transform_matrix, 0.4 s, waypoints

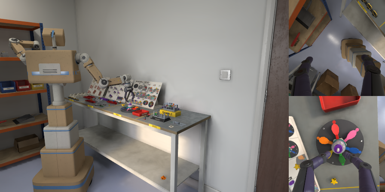R 34 -700 100, 0 -11 -99, -51 85 -9, 32, tips 0 -25 146, 0 24 147. L 334 350 381, 0 0 -100, 0 -100 0, 126, tips 0 75 146, 0 -74 147. Base. Camera -1812 -838 501, 98 0 -19, -1 -100 -1
right matrix: -0.860 -0.511 0.000 0.034 -0.508 0.855 -0.106 -0.700 0.054 -0.091 -0.994 0.100; gripper: 0.032; thumb: 0.000 -0.025 0.146; index: 0.000 0.024 0.147
left matrix: 1.000 0.000 -0.002 0.334 0.000 -1.000 0.002 0.350 -0.002 -0.002 -1.000 0.381; gripper: 0.126; thumb: 0.000 0.075 0.146; index: 0.000 -0.074 0.147
base: 0.000 0.000 0.000

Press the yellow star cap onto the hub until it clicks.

right matrix: -0.546 -0.836 0.061 0.156 -0.831 0.530 -0.169 -0.636 0.109 -0.143 -0.984 0.109; gripper: 0.031
left matrix: 1.000 0.000 -0.002 0.335 0.000 -1.000 0.002 0.350 -0.002 -0.002 -1.000 0.381
